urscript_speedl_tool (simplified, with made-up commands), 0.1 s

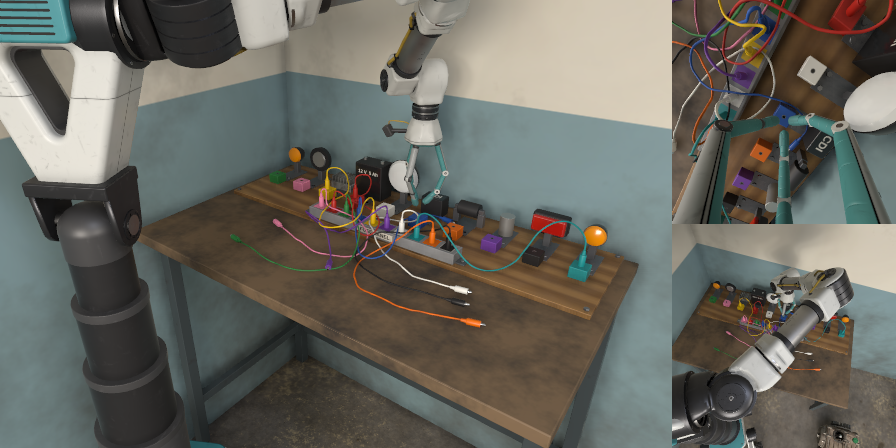R 196 524 1151, 0 100 0, 61 0 80, 16, tips 0 -15 200, 12 7 200, -12 8 199. Base. Camera 608, -1 46 89, 100 1 0

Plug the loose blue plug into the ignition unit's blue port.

speedl(in_tool([0.005, -0.009, -0.109, 0.00, 0.00, 0.00]), a=5)
rq_move(220)
set_thumb([0.000, -0.059, 0.000])
set_index([0.047, 0.029, -0.001])
set_middle([-0.057, 0.029, 0.000])
set_base([0.000, 0.000, 0.00])
